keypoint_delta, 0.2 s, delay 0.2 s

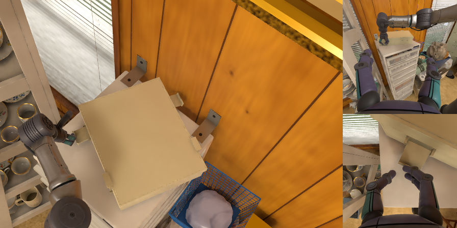R -185 989 434, 25 91 34, 81 0 -58, 12, tips 0 -12 96, 8 10 96, -8 12 97. L -467 871 177, 92 7 38, 37 14 -92, 83, tips 0 50 96, 8 -49 97, -8 -49 97. Camera 1032, 9 88 46, 100 -10 0

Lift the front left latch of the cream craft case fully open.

R506481496496501501504501496t500499500i500503502m500499500 L500500501
